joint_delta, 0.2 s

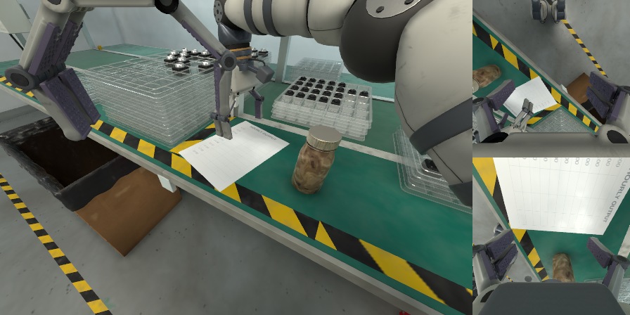R joints 147 1 41 40 -36 -96 -9, 542 -133 112, -14 -8 -99, 54 -84 -1, 120. L joints 160 14 92 86 -49 -104 78, 343 17 257, 0 0 -100, 0 100 0, 120. Torso joints 336. Camera 166 -20 346, 73 -18 -65, -24 -97 0

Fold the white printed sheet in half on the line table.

R489528608496404511544500 L501499501498501498500500 T499
